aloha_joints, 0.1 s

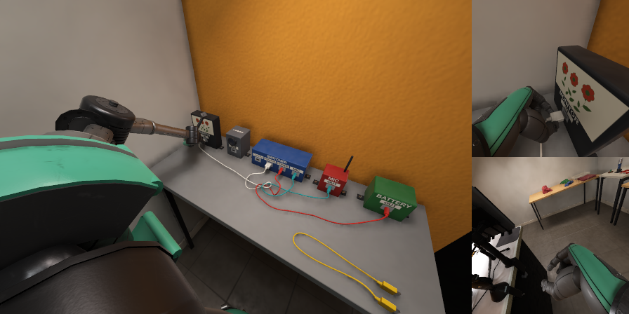R joints 37 22 -10 95 -20 -97 123, 610 -402 240, 77 -13 -63, -28 -95 -15, 10, tips 15 29 124, 15 65 125, 7 44 74, -10 40 66, -21 39 60. L joints 87 74 -125 64 -144 36 -27, 489 717 46, 59 11 -80, 16 -99 -2, 6, tips 16 -32 124, 15 -61 125, 6 -45 63, -10 -43 56, -22 -42 51. Torso joints 326. Base. Head 43 38. Camera 84 59 553, 55 54 -64, 69 -73 -3
[1.518, 1.285, -2.185, 1.124, -2.512, 0.625, -0.478, 0.06, 0.016, -0.032, 0.124, 0.015, -0.061, 0.125, 0.006, -0.045, 0.063, -0.010, -0.043, 0.056, -0.022, -0.042, 0.051, 0.653, 0.389, -0.179, 1.661, -0.357, -1.687, 2.140, 0.10, 0.015, 0.029, 0.124, 0.015, 0.065, 0.125, 0.007, 0.044, 0.074, -0.010, 0.040, 0.066, -0.021, 0.039, 0.060, 0.326, 0.000, 0.000, 0.000, 0.756, 0.655]

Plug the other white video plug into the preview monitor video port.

[1.511, 1.261, -2.183, 1.099, -2.492, 0.629, -0.480, 0.00, 0.022, -0.072, 0.103, 0.024, -0.021, 0.101, 0.006, -0.045, 0.063, -0.010, -0.043, 0.056, -0.022, -0.042, 0.051, 0.655, 0.387, -0.181, 1.656, -0.358, -1.686, 2.141, 0.11, 0.016, 0.029, 0.124, 0.015, 0.064, 0.125, 0.007, 0.044, 0.074, -0.010, 0.040, 0.066, -0.021, 0.039, 0.060, 0.326, 0.000, 0.000, 0.000, 0.755, 0.655]
